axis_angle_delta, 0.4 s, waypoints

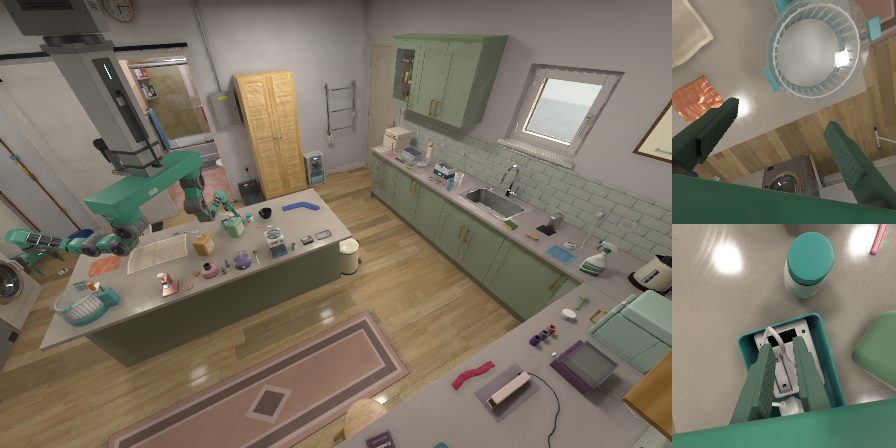R 76 -609 944, -28 -21 -94, -73 68 6, 22. L 623 395 1216, 0 0 -100, 0 100 0, 104. Base. Camera -1308 943 2287, 22 -75 -63, -97 -25 -4

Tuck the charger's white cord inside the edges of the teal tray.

right position: -0.2 -0.1 -0.5; rotation: 0.15 0.84 -0.52 0.1; gripper: 0.0
left position: 0.0 0.0 0.0
base: 0.0 0.0 0.0
